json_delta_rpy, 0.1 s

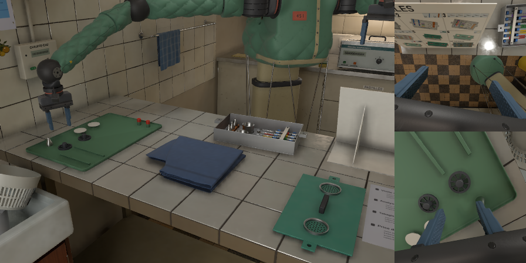R 396 -1125 88, 0 1 -100, 44 -90 -1, 55. L 657 3 397, 0 0 -100, -81 -59 0, 110. Base. Camera 1707 -850 589, -90 18 -40, 20 98 0

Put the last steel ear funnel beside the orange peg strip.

{"right": {"position": {"x": -0.8, "y": -13.7, "z": -6.7}, "rotation": {"roll": -0.1, "pitch": -0.1, "yaw": 1.4}}, "left": {"position": {"x": 0.6, "y": 0.1, "z": -0.3}}}
